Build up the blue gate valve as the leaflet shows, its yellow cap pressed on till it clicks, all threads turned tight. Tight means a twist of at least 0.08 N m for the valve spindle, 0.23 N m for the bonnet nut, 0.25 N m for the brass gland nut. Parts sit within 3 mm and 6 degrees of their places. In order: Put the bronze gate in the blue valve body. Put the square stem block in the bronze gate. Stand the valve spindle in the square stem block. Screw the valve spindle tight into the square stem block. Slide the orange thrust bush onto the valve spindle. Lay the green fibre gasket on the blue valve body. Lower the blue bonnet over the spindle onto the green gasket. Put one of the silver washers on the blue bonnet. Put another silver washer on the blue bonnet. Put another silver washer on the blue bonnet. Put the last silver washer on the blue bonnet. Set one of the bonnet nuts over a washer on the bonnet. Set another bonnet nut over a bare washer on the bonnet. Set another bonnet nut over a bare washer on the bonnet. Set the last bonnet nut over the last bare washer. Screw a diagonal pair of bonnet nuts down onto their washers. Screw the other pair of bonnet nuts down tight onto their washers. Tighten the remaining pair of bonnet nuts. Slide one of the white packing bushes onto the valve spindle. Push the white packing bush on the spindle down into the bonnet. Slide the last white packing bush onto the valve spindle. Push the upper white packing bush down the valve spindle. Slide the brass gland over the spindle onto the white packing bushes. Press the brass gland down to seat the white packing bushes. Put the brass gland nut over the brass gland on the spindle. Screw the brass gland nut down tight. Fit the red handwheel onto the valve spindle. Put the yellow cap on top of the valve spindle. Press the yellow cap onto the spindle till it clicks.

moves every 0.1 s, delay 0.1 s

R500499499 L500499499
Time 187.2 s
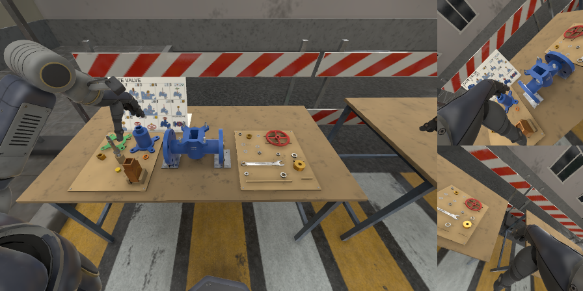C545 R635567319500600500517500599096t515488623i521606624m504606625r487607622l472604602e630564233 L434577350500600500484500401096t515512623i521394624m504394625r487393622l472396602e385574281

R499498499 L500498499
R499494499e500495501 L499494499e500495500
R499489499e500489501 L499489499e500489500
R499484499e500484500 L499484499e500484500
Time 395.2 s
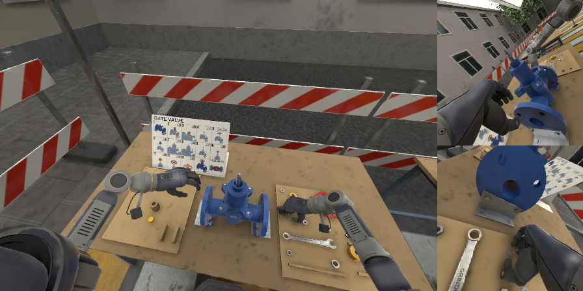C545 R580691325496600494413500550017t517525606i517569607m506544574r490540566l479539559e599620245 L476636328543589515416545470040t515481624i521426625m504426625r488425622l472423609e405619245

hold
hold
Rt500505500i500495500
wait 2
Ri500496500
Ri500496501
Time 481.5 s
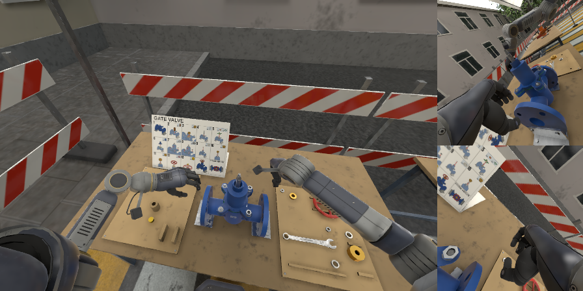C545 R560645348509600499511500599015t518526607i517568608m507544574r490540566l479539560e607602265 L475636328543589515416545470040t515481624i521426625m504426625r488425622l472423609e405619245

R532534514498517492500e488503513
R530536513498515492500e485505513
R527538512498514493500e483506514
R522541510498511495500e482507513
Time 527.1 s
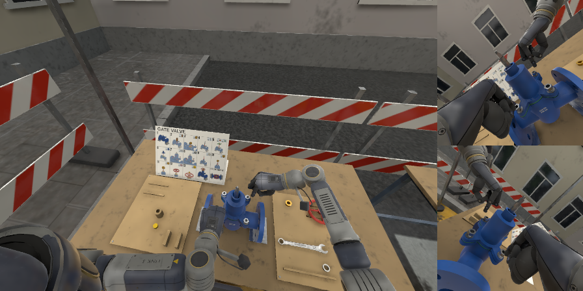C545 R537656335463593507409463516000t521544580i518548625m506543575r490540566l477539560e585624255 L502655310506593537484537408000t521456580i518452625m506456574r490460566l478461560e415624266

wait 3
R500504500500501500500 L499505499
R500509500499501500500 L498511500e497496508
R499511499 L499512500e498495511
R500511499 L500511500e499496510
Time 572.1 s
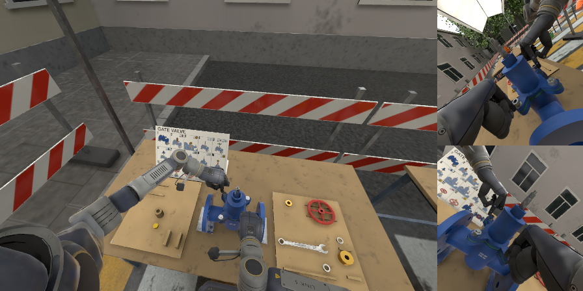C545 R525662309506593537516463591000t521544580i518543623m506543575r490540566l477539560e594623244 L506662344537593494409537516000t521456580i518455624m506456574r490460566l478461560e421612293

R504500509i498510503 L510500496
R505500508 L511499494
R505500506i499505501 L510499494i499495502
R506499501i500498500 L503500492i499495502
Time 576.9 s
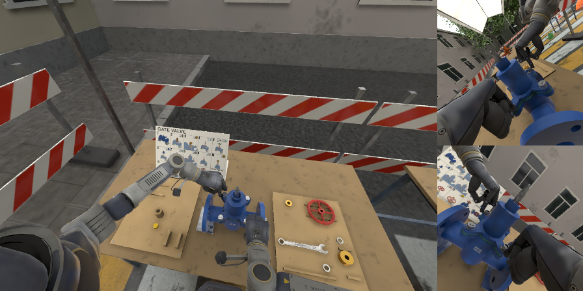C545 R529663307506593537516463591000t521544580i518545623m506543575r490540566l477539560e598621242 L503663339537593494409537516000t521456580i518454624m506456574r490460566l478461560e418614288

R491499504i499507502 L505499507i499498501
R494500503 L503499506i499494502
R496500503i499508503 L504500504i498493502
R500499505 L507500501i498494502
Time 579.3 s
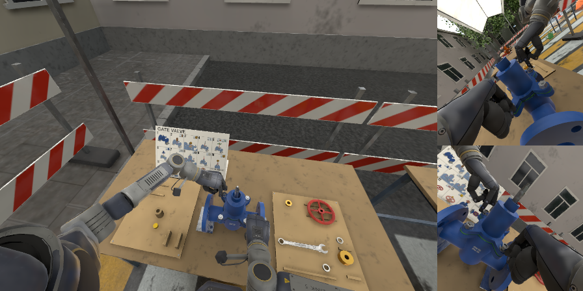C545 R530663307507593537517462591000t521544580i517547624m506543575r490540566l477539560e598621242 L503663340537593494409537516000t521456580i518455623m506456574r490460566l478461560e417614289

R485500504i499504502 L503499508i499494503
R491500504i499505502 L502500507i498492503
R495500503i499505502 L504500505i498492503
R500499505i499505502 L508499501i499495502
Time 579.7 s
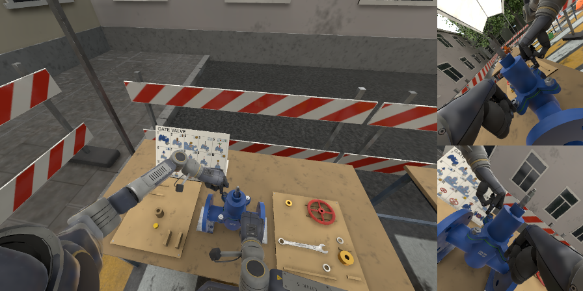C545 R526663308506593537516463592000t521544580i518544623m506543575r490540566l477539560e594624242 L505663343537593493409537516000t521456580i518456623m506456574r490460566l478461560e420612292

R503499507i499504501 L510499497i499496501
R504500508 L510499496
R504500509 L510499495i499497501
R504500508 L510499495i500498501
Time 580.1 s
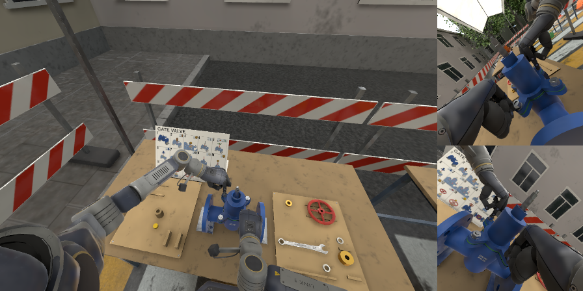C545 R525662311506593537516463591000t521544580i518545624m506543575r490540566l477539560e593624242 L508663343537593494409537516000t521456580i517453624m506456574r490460566l478461560e422612293

R505500507i499505502 L508499496i500502499
R507499501i499506502 L502499494i500501500
R508499495i500501500 L496500492i500501500
R508499494 L494499491i500501500
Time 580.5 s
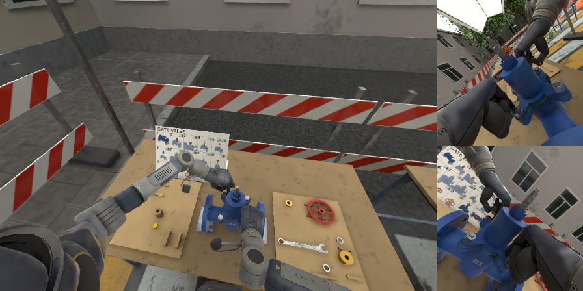C545 R527663314506593537516463591000t521544580i517550625m506543575r490540566l477539560e593624242 L510663341537593493409537516000t521456580i517452624m506456574r490460566l478461560e422613293

R508500495i500497499 L496499490i500502499e494500495
R507500496i500501500 L497500491
R505499495i500501500 L496500494i500503499
R502499493i500498499 L492500497i500501500
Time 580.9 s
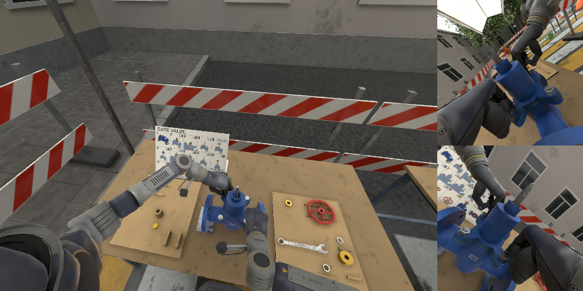C545 R530663312506593537516463591000t521544580i517549625m506543575r490540566l477539560e597621242 L509663338537593494409537516000t521456580i517452625m506456574r490460566l478461560e419614290

R499500492i500498500 L490500500
Ri500502501
R499500497i501496499 L497499502i500502499
R499500498i501494498e498502496
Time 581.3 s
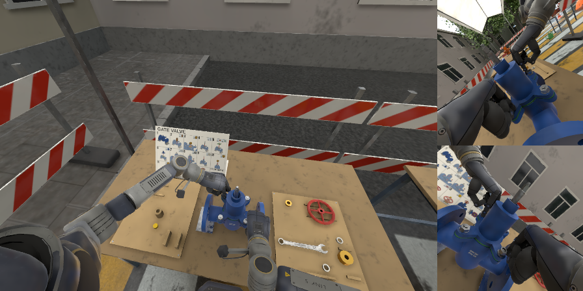C545 R531663310506593537516462591000t521544580i516553626m506543575r490540566l477539560e599620242 L506663337537593493409537516000t521456580i517452625m506456574r490460566l478461560e418615288

Ri501493498
Ri501493498 Li500500501
Ri501495499
Ri501496498 Li500501500
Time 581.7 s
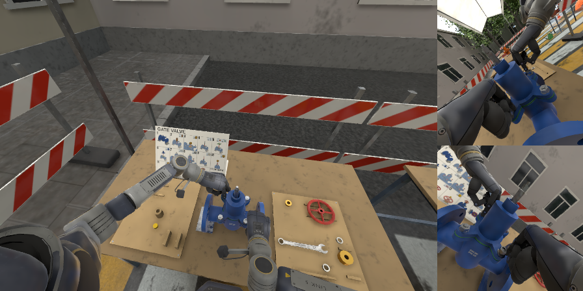C545 R531663310506593537516463591000t521544580i517549625m506543575r490540566l477539560e598621241 L506663337537593493409537516000t521456580i517452625m506456574r490460566l478461560e418615288

R497499496 L495499502i500502499
R497499492 L492499502
R496499490 L490499503i500503499
R495500492i500499500 L490499505i500501500
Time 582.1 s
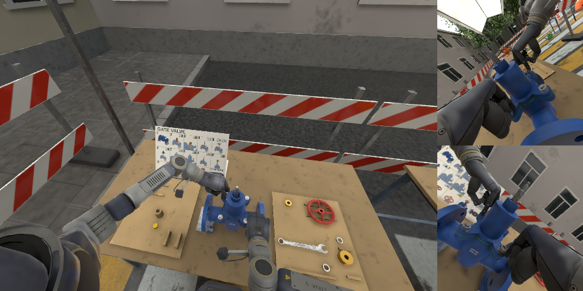C545 R530663308506593537516463591000t521544580i518545623m506543575r490540566l477539560e598620241 L505663337537593493409537516000t521456580i517452625m506456574r490460566l478461560e417615288

R493500499i500501500 L498499508i500501500
R492500505 L506500509
R492500505i499504501 L507500508i500499500
R493499503 L504499507i499496501
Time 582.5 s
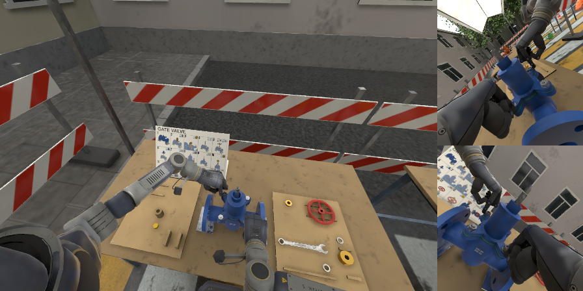C545 R528663307506593537516463591000t521544580i519541622m506543575r490540566l477539560e597622241 L504663340537593493409537516000t521456580i518456623m506456574r490460566l478461560e419614290

R494499502i498508503 L503499505i499497501
R496500503 L504499504i499493502
R500500505i499507503 L507499502
R502500508 L510499499i499493502
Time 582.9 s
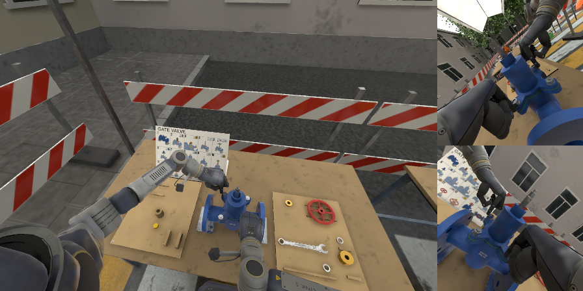C545 R525663309506593537516463591000t521544580i518544623m506543575r490540566l477539560e593624241 L505663343537593493409537516000t521456580i518456623m506456574r490460566l478461560e421613292

R504500509 L511499496i499492503e503498504
R505499509 L511499495i499495502
R505499508i499504501 L512499494i499494502
R505500506 L511499493i499494502
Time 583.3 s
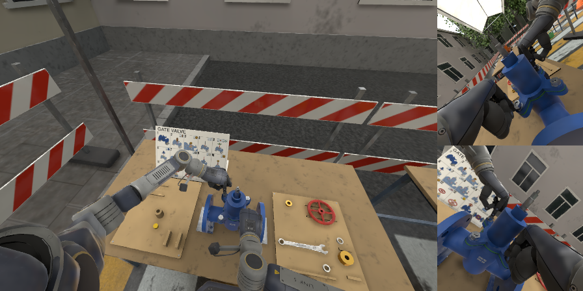C545 R525663312506593537516463591000t521544580i517549625m506543575r490540566l477539560e592625240 L508663343537593494408537516000t521456580i517453624m506456574r490460566l478461560e422612293

R506499500i500499500 L502499492i500498500
R507499495i500499500 L495499491i500502499
R507500494 L494500491i500503499
R509500496 L497500490i500501500
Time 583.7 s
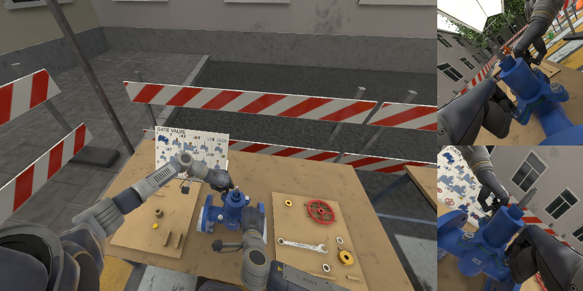C545 R527663313506593537516463591000t521544580i517549625m506543575r490540566l477539560e594624241 L510663341537593494409537516000t521456580i517451625m506456574r490460566l478461560e421613292

R508500495 L497500491i500502499
R506499494i500497499 L495500493i500503499
R502499492 L493499496i500503499
R499500491 L491499499
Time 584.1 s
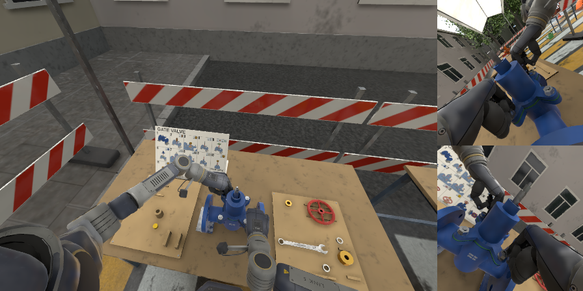C545 R531663312506593537516463591000t521544580i517548625m506543575r490540566l477539560e598621241 L508663337537593494409537516000t521456580i517450625m506456574r490460566l478461560e419615289

R497500491 L490500501i501503499
R497500490 L490500503
R496500490i501497499 L489499504e495496502
R495499492 L490499504i500504499
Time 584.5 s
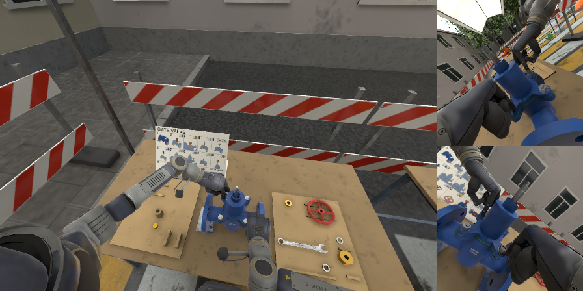C545 R531663308506593537516463591000t521544580i517548625m506543575r490540566l477539560e598620241 L505663337537593493409537516000t521456580i517451625m506456574r490460566l478461560e418615288

R493499499 L498500507i500502499
R491500505i499501500 L506499508i499500500
R491500505 L507499508
R492500504i499505502e491505504 L504499508i500498501
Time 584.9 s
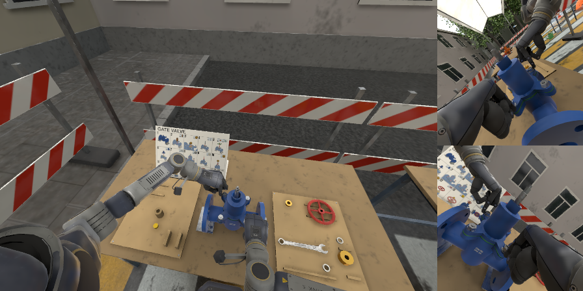C545 R528663307506593537516463591000t521544580i518543623m506543575r490540566l477539560e597622241 L504663340537593493409537516000t521456580i518456623m506456574r490460566l478461560e418613290

R494500503i499506502e494502507 L503500506i499496501
R496500503e496501507 L504500504i499495502
R500499505i499505502 L507499501i499494502
R502499508 L509499498i499497501
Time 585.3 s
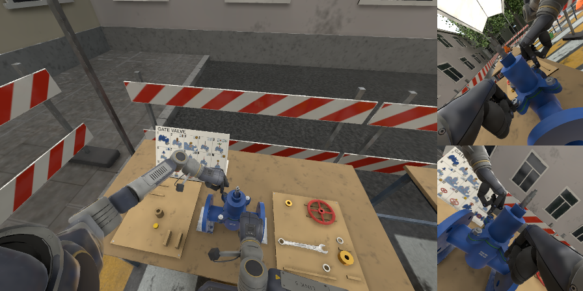C545 R525663309506593537516463591000t521544580i518544623m506543575r490540566l477539560e594623243 L505663344537593494409537516000t521456580i518455623m506456574r490460566l478461560e421612293

R504499509 L510499496i499495502
R505500509i499508503 L511499495i499495502
R505500508i499506502 L512499494
R505499507i499505502 L510499493i499495502
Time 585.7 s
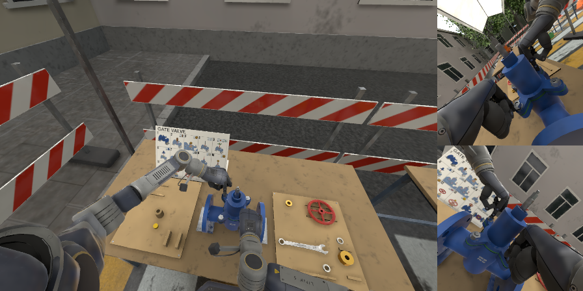C545 R525663312506593537516463591000t521544580i517547624m506543575r490540566l477539560e593624243 L509663343537593494409537516000t521456580i517453624m506456574r490460566l478461560e422612293

R506499501i500499500 L502500493
R508500495i500498499 L495500492i500501500
R508500494i500498499 L494499491
R508500495 L497499490
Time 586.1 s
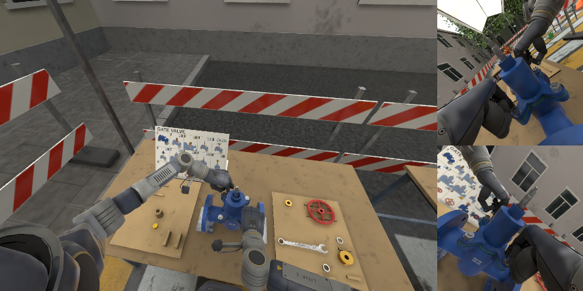C545 R527663313506593537516463591000t521544580i517549625m506543575r490540566l477539560e595622244 L510663341537593494409537516000t521456580i517449625m506456574r490460566l478461560e421614292

R508500496 L497500491i501504499e495500496
R506499495i500497499 L496500493i501504499
R502499493i501496499 L493499497i501504499
R499499491i500498500 L491500500i500503499
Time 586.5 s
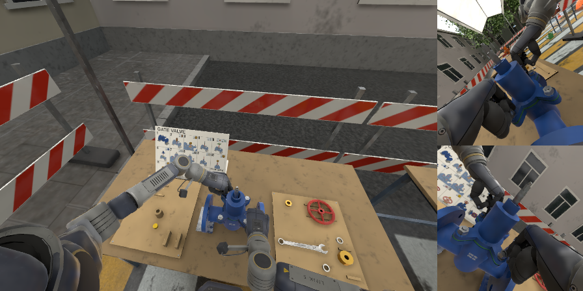C545 R531663312506593537516463591000t521544580i517549624m506543575r490540566l477539560e598620244 L508663337537593494409537516000t521456580i517451625m506456574r490460566l478461560e419614289

R497500490i501496499 L490500501
R497500490i500498499 L489499502
R496499491 L489499504
R495499493 L491499505i500503499
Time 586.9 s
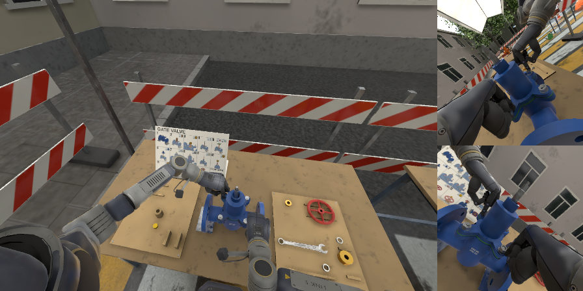C545 R531663308506593537516463591000t521544580i517546624m506543575r490540566l477539560e599619244 L504663337537593493409537516000t521456580i517452625m506456574r490460566l478461560e417615288

R493500499 L498500507
R492500505 L506500508i500499500
R492500505i500502501 L507499508
R492499503i499506502 L504498507i500498501
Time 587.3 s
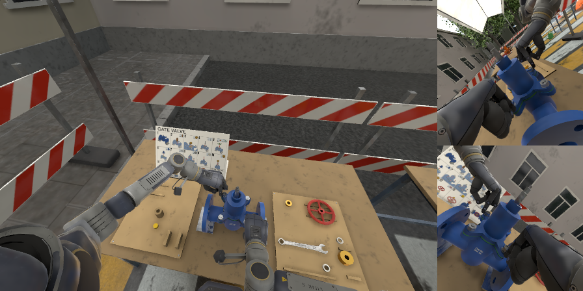C545 R528663307506593537516463591000t521543580i518543623m506543575r490540566l477539560e597621244 L504663340537593493409537516000t521456580i518456623m506456574r490460566l478461560e419614290

R493499502 L503499506i499494502
R496500503i499504501 L504499505
R499500506 L507500501i498493502
R502500508 L510499498i499496501
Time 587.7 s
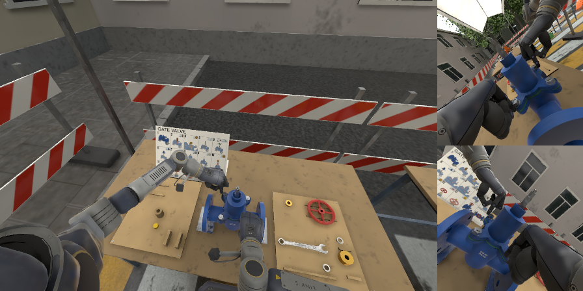C545 R525663308506593537516463591000t521544580i518544623m506543575r490540566l477539560e594623243 L505663344537593493409537516000t521456580i518456623m506456574r490460566l478461560e421613292

R504500509i499505502 L511499496e503498504
R505499509 L511500495i499496501e503498504
R505499508i499506502 L511500494
R505500507i499508502 L510499493i499492502
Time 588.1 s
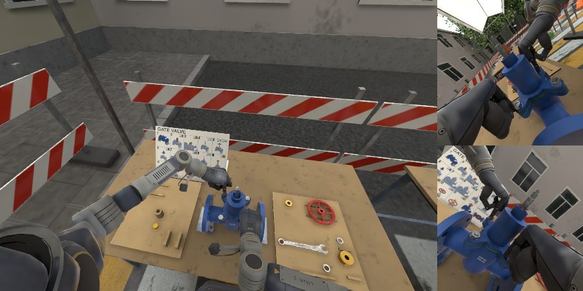C545 R525663312506593537516463592000t521544580i518545624m506543575r490540566l477539560e593624243 L509663343537593494408537516000t521456580i518455623m506456574r490460566l478461560e422612293

R506499501 L503499491i499495502
R508499495i500501500 L496499490i499495502
R508500494i500499500 L494499491i500499500
R508500495i500501500 L497500491i500502499
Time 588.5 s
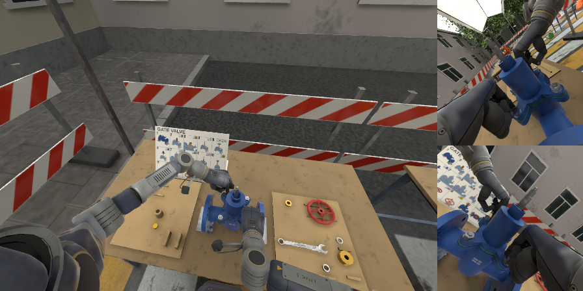C545 R528663313506593537516463591000t521544580i517549625m506543575r490540566l477539560e595622243 L510663340537593494409537516000t521456580i517450625m506456574r490460566l478461560e421613292

R508500495i500499500 L497500491
R506500495i500498499 L496500493
R502499493i499500500 L492500497
R499499492i500499500 L490500500
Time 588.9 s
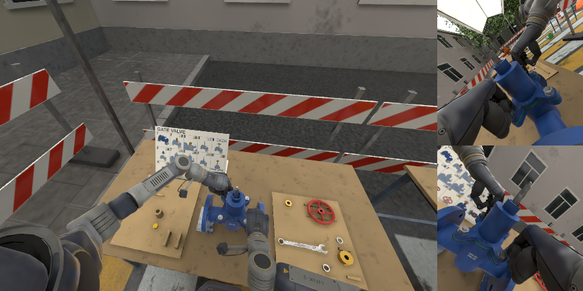C545 R531663312506593537516463591000t521544580i517549625m506543575r490540566l477539560e598620243 L508663337537593494409537516000t521456580i517452624m506456574r490460566l478461560e419615289

R498500495i500498500
R499500498i500498499
Ri501497499
L498499501
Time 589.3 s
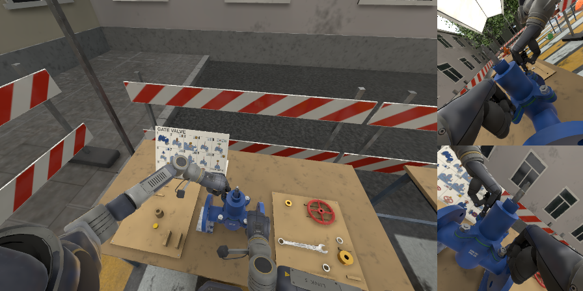C545 R531663310506593537516462591000t521544580i517551625m506543575r490540566l477539560e599620244 L506663337537593493409537516000t521456580i517453624m506456574r490460566l478461560e418615288

hold
R498499498i500496499
R498499495 L495500502
R497500492 L491500503i500498501
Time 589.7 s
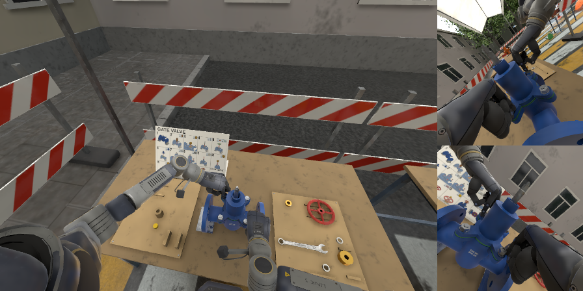C545 R531663310506593537516463591000t521544580i517551626m506543575r490540566l477539560e599620243 L506663337537593493409537516000t521456580i517453624m506456574r490460566l478461560e418615288

R496500490i501493498 L490499503
R495499491i501493498 L491499505
R493499498i501495498 L498499507e501495508
R492500505i500501500 L505499510
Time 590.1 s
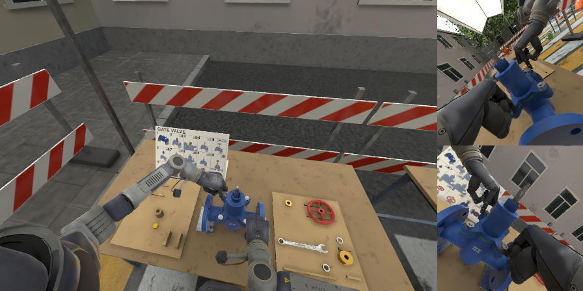C545 R530663306506593537516463591000t521544580i518546624m506543575r490540566l477539560e599620244 L503663338537593493409537516000t521456580i518452625m506456574r490460566l478461560e417615288

R492500505i500501500 L507499509i499499500
R493500503 L505499507
R494500502 L504499505i499496501
R496499502i499504501 L505499504i499494502
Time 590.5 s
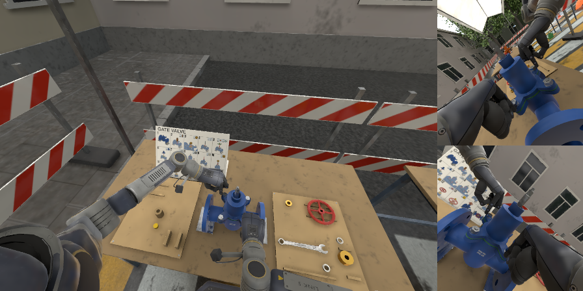C545 R526663308506593537516463591000t521543580i518543623m506543575r490540566l477539560e595623243 L504663342537593493409537516000t521456580i518456623m506456574r490460566l478461560e420613292

R499499505 L507499501i498493502
R502500507i499505502 L509499498
R503500508 L511499496i499496501
R504500508i499506502e498503496 L511500495i499496501
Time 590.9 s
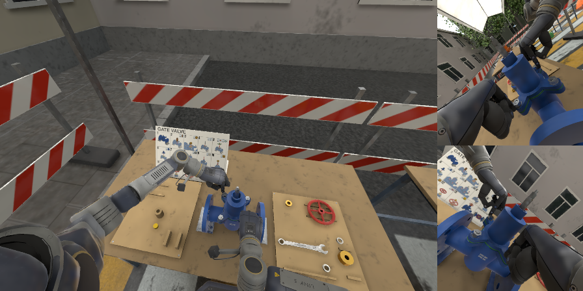C545 R525663310506593537516463591000t521543580i518544623m506543575r490540566l477539560e593624243 L507663344537593494409537516000t521456580i517454624m506456574r490460566l478461560e421612293

R505500508i499507502e498502496 L511500494
R505499507i499507502 L509500493
R506499500i499504501 L503499492i499495502
R507500494i500501500 L496499491
